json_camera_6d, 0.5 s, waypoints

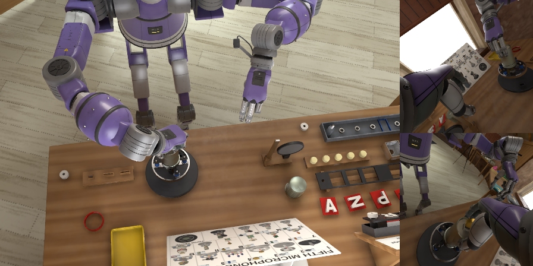R -88 45 1043, -4 48 88, 74 -58 35, 47, tips 14 14 124, 24 77 125, 6 76 125, -10 40 63. L 138 -66 1060, -7 63 77, 18 -75 63, 46, tips 15 -16 124, 24 -77 125, 6 -77 125, -10 -40 66. Base. Camera 1147, 3 -46 -89
{"right": {"position": [-0.088, 0.045, 1.043], "rotation": [-0.675, -0.660, 0.330, 0.737, -0.579, 0.349], "gripper": 0.047, "thumb": [0.014, 0.014, 0.124], "index": [0.024, 0.077, 0.125], "middle": [0.006, 0.076, 0.125], "ring": [-0.010, 0.040, 0.063]}, "left": {"position": [0.138, -0.066, 1.060], "rotation": [-0.981, -0.183, 0.063, 0.181, -0.752, 0.633], "gripper": 0.046, "thumb": [0.015, -0.016, 0.124], "index": [0.024, -0.077, 0.125], "middle": [0.006, -0.077, 0.125], "ring": [-0.010, -0.040, 0.066]}, "base": [0.000, 0.000, 0.000]}

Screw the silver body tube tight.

{"right": {"position": [-0.088, 0.046, 1.044], "rotation": [0.288, -0.841, 0.459, 0.957, 0.268, -0.112], "gripper": 0.032, "thumb": [0.017, 0.036, 0.121], "index": [0.023, 0.066, 0.124], "middle": [0.006, 0.066, 0.123], "ring": [-0.010, 0.040, 0.059]}, "left": {"position": [0.138, -0.067, 1.059], "rotation": [-0.981, -0.182, 0.064, 0.181, -0.752, 0.634], "gripper": 0.047, "thumb": [0.015, -0.016, 0.124], "index": [0.024, -0.078, 0.125], "middle": [0.006, -0.077, 0.125], "ring": [-0.010, -0.040, 0.066]}, "base": [0.000, 0.000, 0.000]}
